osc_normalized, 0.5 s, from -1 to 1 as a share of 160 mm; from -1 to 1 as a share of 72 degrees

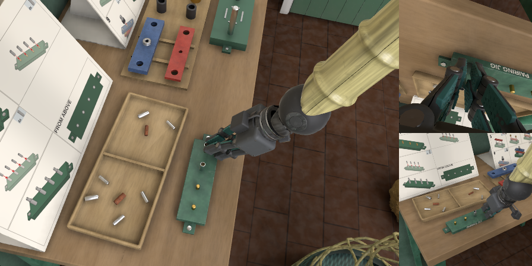R 658 36 43, 51 18 -84, -33 94 0, 9. Camera 555 418 755, 19 -47 -86, -86 -50 9

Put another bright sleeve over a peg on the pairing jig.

[0.000, 0.000, -0.022, 0.000, 0.000, 0.000, 0.99]
